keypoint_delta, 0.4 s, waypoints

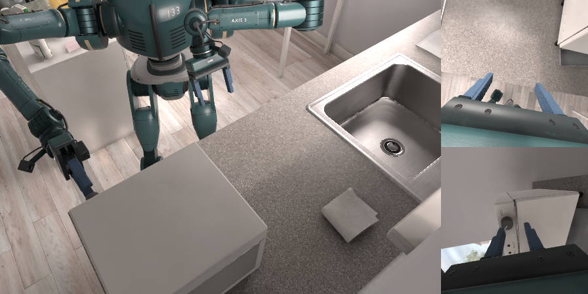R -302 620 368, 62 16 -77, -20 98 4, 40. L -24 663 703, 23 91 -35, -83 0 -55, 88. Base. Camera 848, -1 79 61, 100 2 0

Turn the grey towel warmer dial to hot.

R503500508491472493489492484 L500500500 B500500500
